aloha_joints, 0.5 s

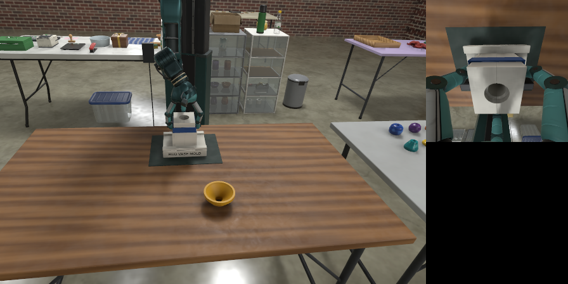R joints -17 1 121 36 -99 128, 360 153 124, 2 0 -100, -14 -99 -1, 94, tips 0 -57 152, 48 28 152, -46 27 152. Torso joints 732. Base. Camera 1224 478 623, -82 -19 -54, -26 96 5
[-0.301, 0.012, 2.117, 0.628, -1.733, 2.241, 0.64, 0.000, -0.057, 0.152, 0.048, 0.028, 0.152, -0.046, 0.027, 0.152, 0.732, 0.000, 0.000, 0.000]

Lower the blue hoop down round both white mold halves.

[-0.300, 0.009, 2.116, 0.629, -1.730, 2.238, 0.65, 0.000, -0.058, 0.152, 0.050, 0.029, 0.152, -0.047, 0.027, 0.153, 0.731, 0.000, 0.000, 0.001]
